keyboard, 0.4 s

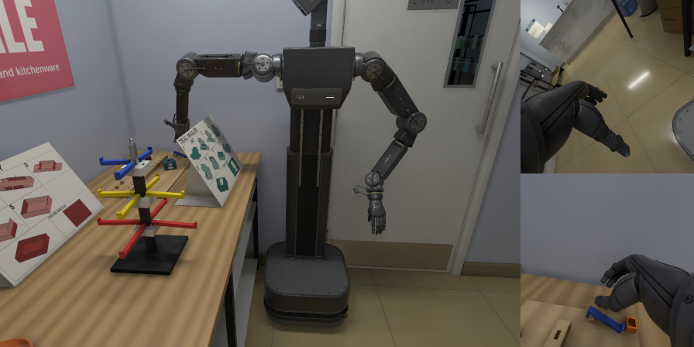R -449 478 1594, -52 79 32, 29 -19 94, 23, tips 13 21 105, 20 57 106, 5 57 105, -8 34 55, -18 33 50. L 481 763 1176, 0 100 0, 9 0 100, 81, tips 13 10 103, 18 -89 104, 3 -90 105, -11 -90 102, -24 -88 86. Base. Camera 1386, -1 39 92, 100 2 0

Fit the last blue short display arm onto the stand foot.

R> d1 f7 w8 k2 q1
